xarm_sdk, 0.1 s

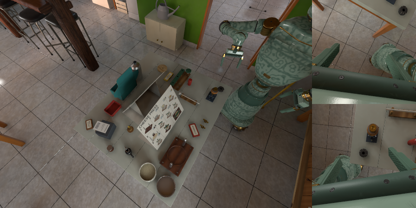R 442 -212 300, 31 28 -91, 65 -76 -1, 110. L 439 218 306, 24 -35 -90, -82 -57 0, 110. Base. Camera 1358 150 1156, -26 -43 -87, -82 57 -4
right.set_servo_cartesian([441.8, -212.3, 300.0, -179.2, -24.5, 40.1])
right.set_gripper_position(850)
left.set_servo_cartesian([439.1, 218.5, 306.2, 179.7, -25.2, -55.4])
left.set_gripper_position(850)
base.move(0.0, 0.0, 0.0)

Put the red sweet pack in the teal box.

right.set_servo_cartesian([442.2, -212.1, 299.9, -179.2, -24.5, 40.1])
left.set_servo_cartesian([439.4, 218.6, 306.0, 179.7, -25.2, -55.4])
base.move(22.3, 40.0, -5.9)
